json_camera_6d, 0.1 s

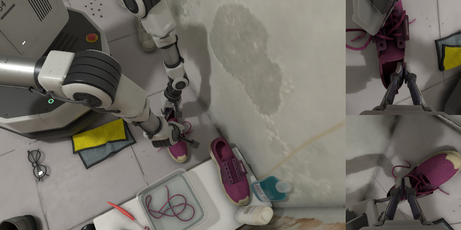R 31 60 897, 29 -4 96, -36 92 14, 3. L -36 6 961, -26 64 72, -94 2 -35, 3. Camera 947, 5 -40 -91
{"right": {"position": [0.031, 0.060, 0.897], "rotation": [0.889, 0.382, -0.253, -0.356, 0.923, 0.144], "gripper": 0.003}, "left": {"position": [-0.036, 0.006, 0.961], "rotation": [0.243, 0.765, -0.596, -0.935, 0.022, -0.353], "gripper": 0.003}}

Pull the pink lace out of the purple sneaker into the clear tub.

{"right": {"position": [0.031, 0.060, 0.888], "rotation": [0.889, 0.382, -0.252, -0.356, 0.924, 0.143], "gripper": 0.000}, "left": {"position": [-0.037, 0.007, 0.964], "rotation": [0.242, 0.761, -0.601, -0.936, 0.020, -0.351], "gripper": 0.000}}
